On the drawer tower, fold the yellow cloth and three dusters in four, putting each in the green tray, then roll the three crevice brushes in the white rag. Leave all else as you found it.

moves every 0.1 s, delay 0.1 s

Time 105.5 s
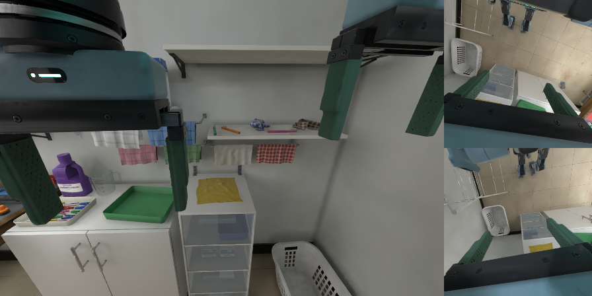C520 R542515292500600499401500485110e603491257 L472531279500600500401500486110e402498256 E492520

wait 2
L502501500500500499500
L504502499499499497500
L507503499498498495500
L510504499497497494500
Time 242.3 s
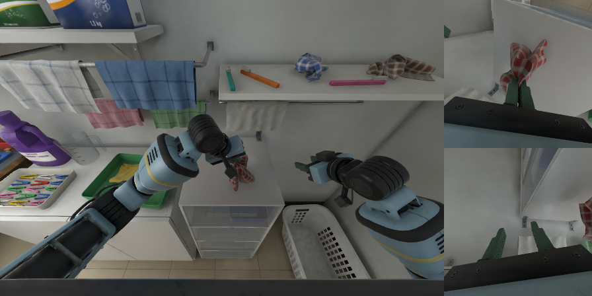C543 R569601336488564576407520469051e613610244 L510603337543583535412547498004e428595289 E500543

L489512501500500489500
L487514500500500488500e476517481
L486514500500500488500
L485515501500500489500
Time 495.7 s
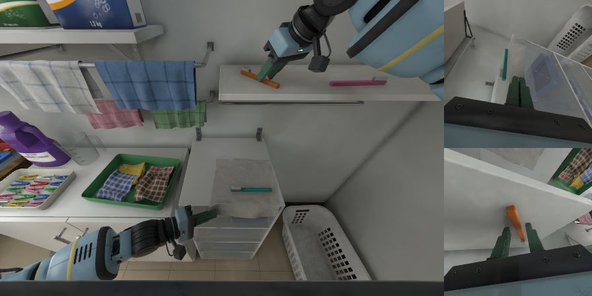C543 R527540363468581549417500445031e599529293 L492632303588523542486596478002e378604244 E500543

hold
hold
R500500500500500500489
hold
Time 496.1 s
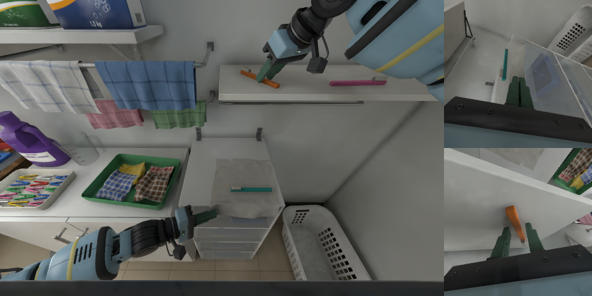C543 R526540364468581549417500445031e599529293 L492632303588523542486596478002e378604244 E500543

hold
hold
R500500499500500500480
hold
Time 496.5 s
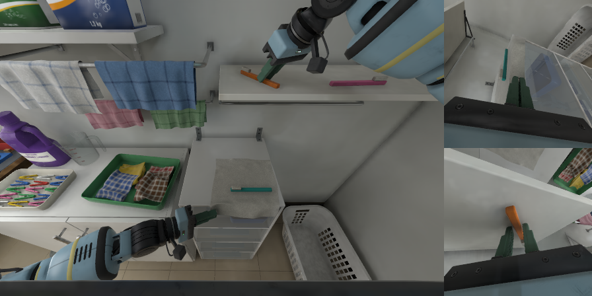C543 R526540364468581549417500445014e599529293 L492632303588523542486596478002e378604244 E500543

R500500500
hold
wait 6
R501491498500498501500
R503483495500496501500
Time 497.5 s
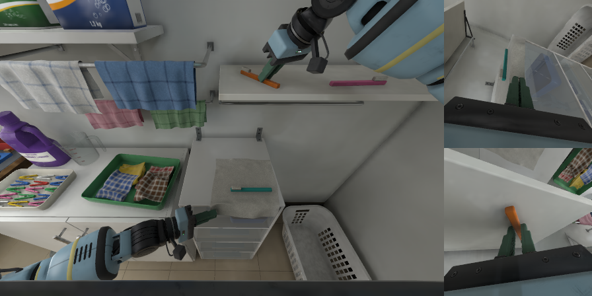C543 R526540363468581549417500445013e599529293 L492632303588523542486596478002e378604244 E500543

R505479491501495500500
R505482487500493500500
R505486481500489500500
R506491477500487500500e514498491
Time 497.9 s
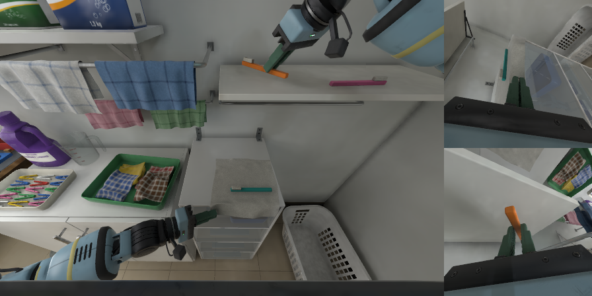C543 R528532359462581546422500437013e600526292 L492632303588523542486596478002e378604244 E500543

R505494473500486500500
R505494470500486500500 L500500500
R503498470499486500500
R502498471499485500500
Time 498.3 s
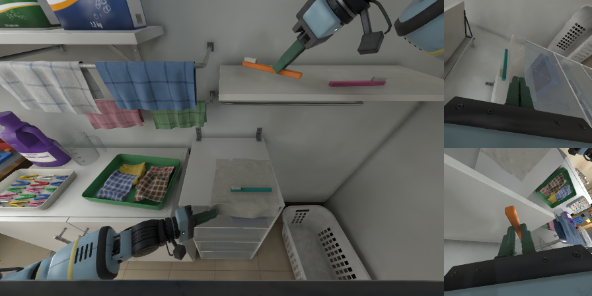C543 R531529347454580538437500422013e606527288 L492632304588523542486596478002e378604245 E500543

R501500473499485500500
R501502475500486500500
R501505476500486499500
R500508476500486499500
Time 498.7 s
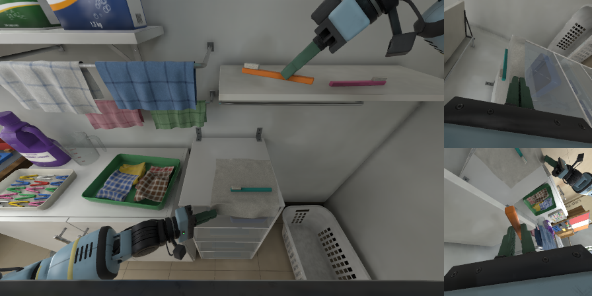C543 R531530336447581527455500411013e611530286 L492632304588523542486596478002e378604244 E500543

R500512477499486499500
R500514478499486500500e509509495
R500516481499486500500e508508495
R500517483500486499500
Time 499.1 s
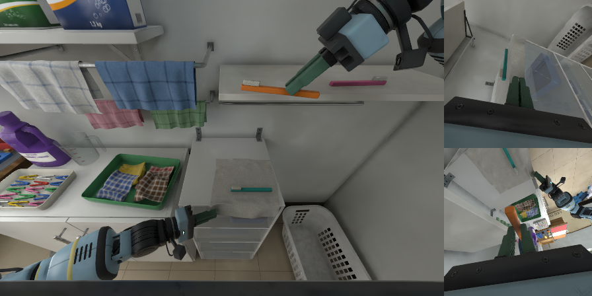C543 R532535326443581515475500403013e615534283 L492632303588523542486596477002e378604244 E500543

R499518487500488499500
R499524490499491499500
R499529492499494499500
R499535493500496499500
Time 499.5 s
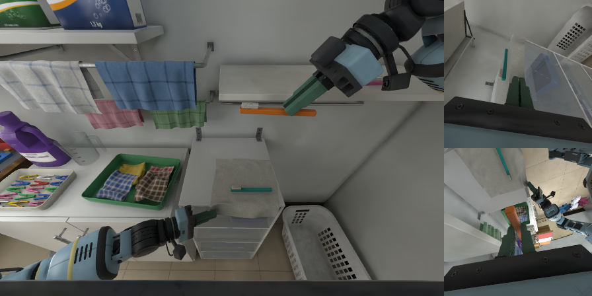C543 R531544320443582505490500400013e617539282 L492632303588523542486596478002e378604244 E500543

R499540494500496499500
R499542494500495499500
R499543495500495499500e506518494
R498544497500496499500e506516494
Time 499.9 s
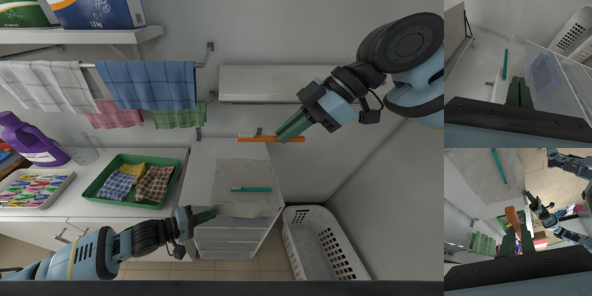C543 R531561317444583501497500400013e620548280 L492632303588523542486596478002e378604244 E500543

R498543499500497499500
R499541500500498498500
R499538502
R499539503
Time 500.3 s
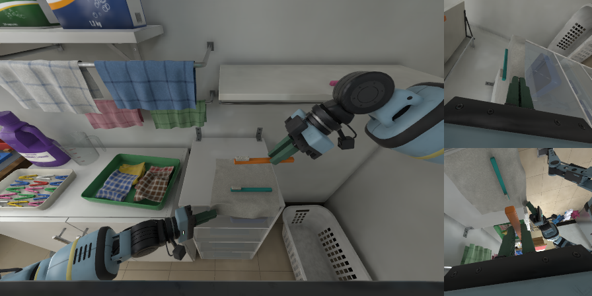C543 R530579317446584499501500400013e622555278 L492631303588523542486596478002e377604244 E500543

R500539505500500499500
R500539506500500498500
R499539506500500498500
R499538506e497512499
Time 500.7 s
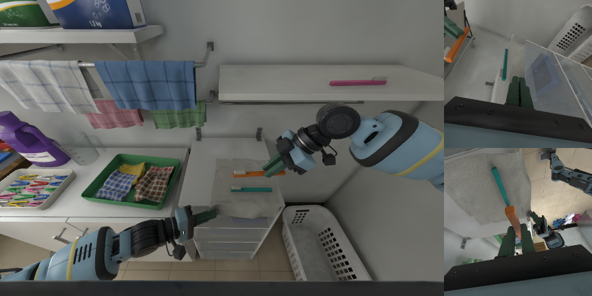C543 R530596319447585499502499400013e622562277 L492632303588523542486596478002e377604244 E500543

R500538506500500499500e497511499
R500537505
R500537504500500499500
R500533504
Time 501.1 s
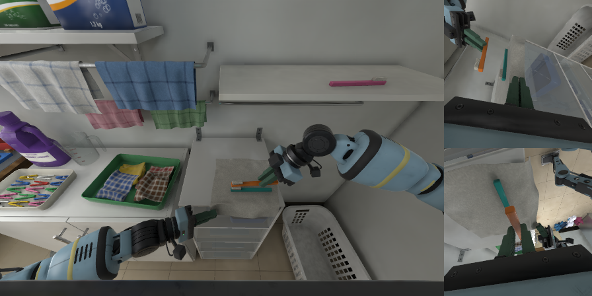C543 R529613321448586498502499400013e620568277 L492632303588523542486596477002e378604244 E500543

R500527503
R500519501
R501510501
hold
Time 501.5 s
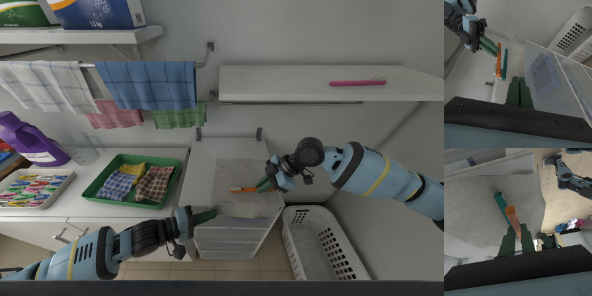C543 R529623322449586498502499400013e619573276 L492632303588523542486596478002e378604244 E500543

R500500500
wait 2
R500502500
R500505500500501500500
R500507500
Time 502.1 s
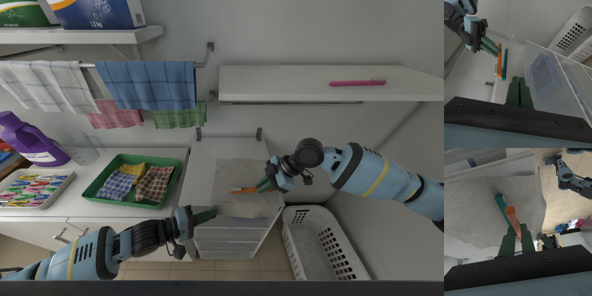C543 R530623322449586499502500400013e619574276 L492632304588523542486596478002e378604244 E500543

R500506501
R500506501501500499500
R499506500
hold
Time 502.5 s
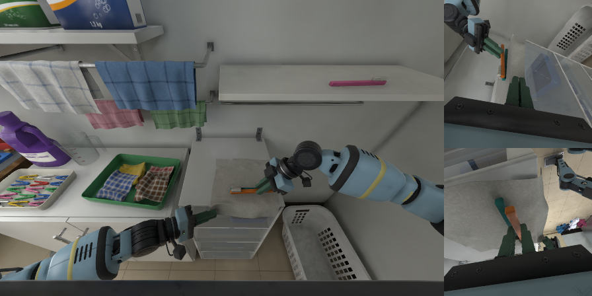C543 R530626323449586499501500400013e619575276 L492632303588523542486596478002e378604244 E500543

R500501500
hold
hold
R500500500500500500510
R500500500500500500509
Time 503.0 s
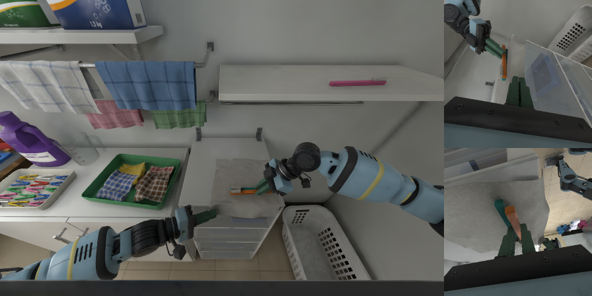C543 R529627323449586500501500400013e618575276 L492632303588523542486596478002e378604244 E500543

hold
hold
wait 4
R501492499500500500503
R503483499500500500507
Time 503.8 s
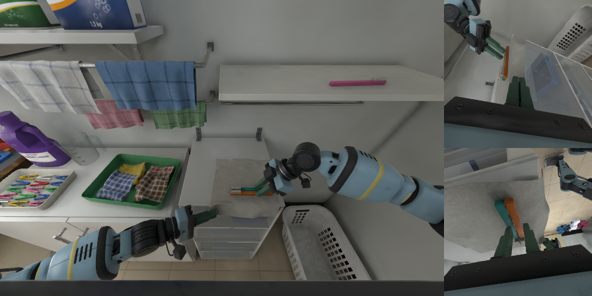C543 R529627323449586500501500400022e618575276 L492632303588523542486596478002e378604244 E500543

R505475498500502500500
R506472498499504501500e509485497
R507469497499508501500
R508469498500512500500
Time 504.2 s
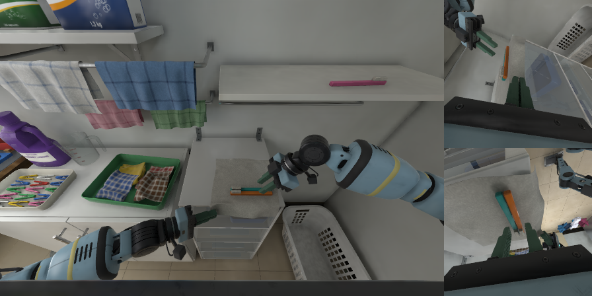C543 R531617322449586501498500400029e621571275 L492632303588523542486596478002e378604244 E500543

R509470498500514499500
R509472499500515500504
R509473499500515500500
R510474499500514500505
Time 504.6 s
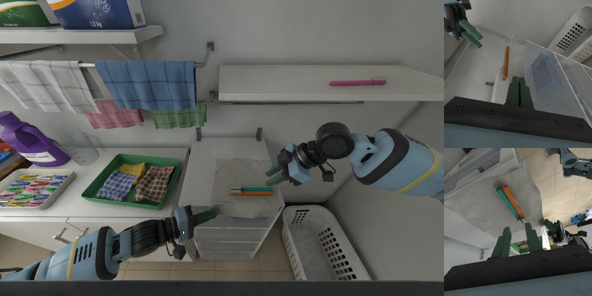C543 R535605321450586511478500402029e626565272 L492632303588523542486596478002e378604244 E500543

R511475499499514500500
R510476499499514500500
R510477499500514499500
R510478500500515499500
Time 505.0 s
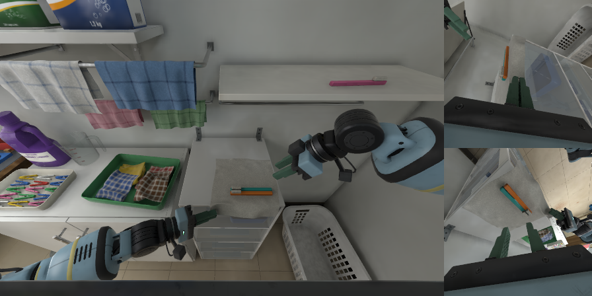C543 R539594321454586521458499409034e629560269 L492632303588523542486596478002e377604244 E500543

R510479500499515500500
R511480501499514500500
R511480501499514499500e504487497
R511480501499514499500
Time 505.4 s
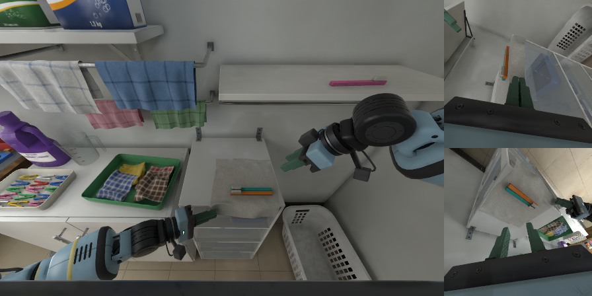C543 R544585321460587530439499421034e631555267 L492632303588523542486596478002e378604244 E500543

R511481501499514500500
R512482501499514500500
R512482501500514499500
R512483501500515499500
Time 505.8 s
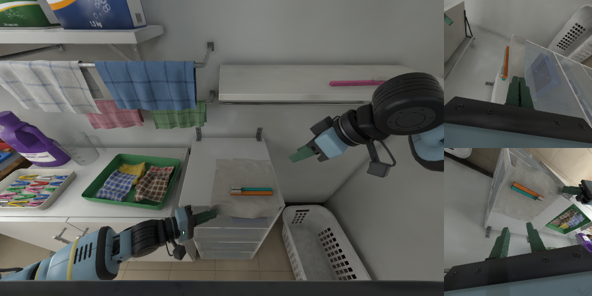C543 R549576321468588536424499435034e631551266 L492632303588523542486596478002e378604244 E500543

R511483502499515499500
R511483502499514500500
R511483502499514500500
R511484502499514499500
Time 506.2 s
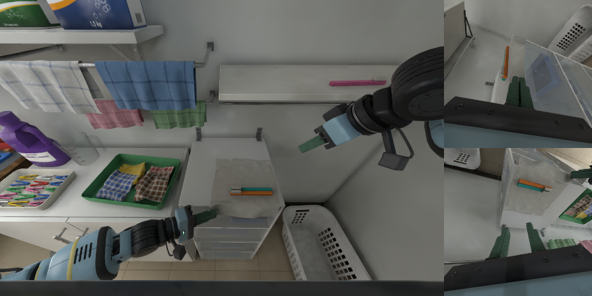C543 R554569322477588541412499453034e631547267 L492632303588523542486596478002e378604244 E500543

R511484502499514499500
R510484502499515499500
R510484502500515500500
R509485502500514500500
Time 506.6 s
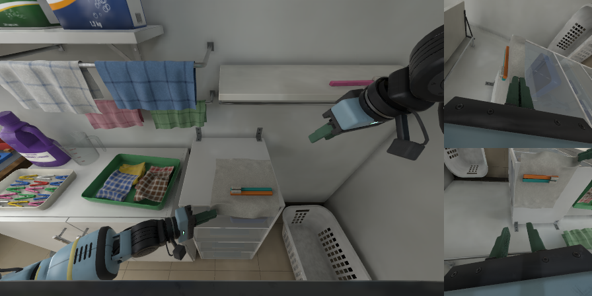C543 R559562323487589544404500474034e630543269 L492632303588523542486596478002e378604244 E500543

R509485502500514500500
R509484503499514500500
R509484504500514500500e494487505
R509484504500515499500e496482502
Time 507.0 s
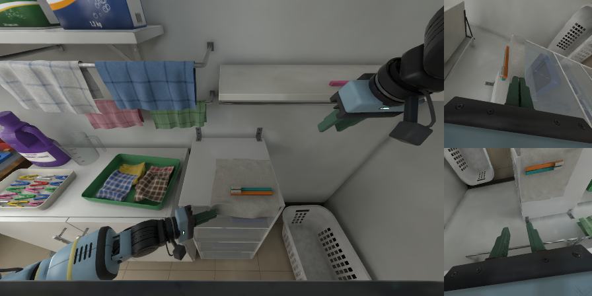C543 R562555324497589546400499494034e628540271 L492632303588523542486596478002e378604244 E500543

R509484503500515499500e496481501
R508483504500515500500e495481501
R508484505500514500500e496480499
R508484505500514500500e494480500
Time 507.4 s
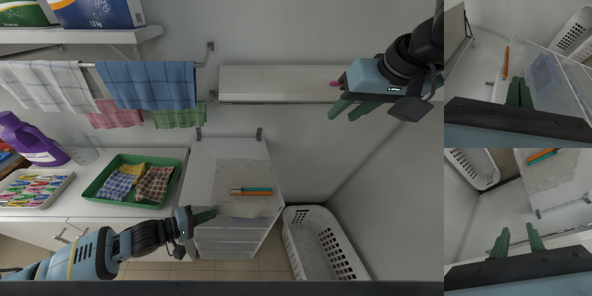C543 R566548326507589545401500517034e625532272 L492632303588523542486596478002e378604244 E500543

R508485505500514500500e494480500
R508484505500515500500e493480500
R507487506500515500500e492480499 Le500499500
R507486506500514500500e492479498
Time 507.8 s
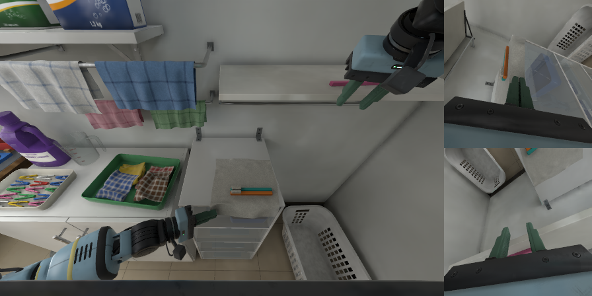C543 R570542328517589542407500538034e623524272 L492632304588523542486596478002e378604244 E500543

R507489507500514500500e492481498
R507488507500514500500e491482499
R507489507500514500500e490482499
R507490507500515500500e489481499
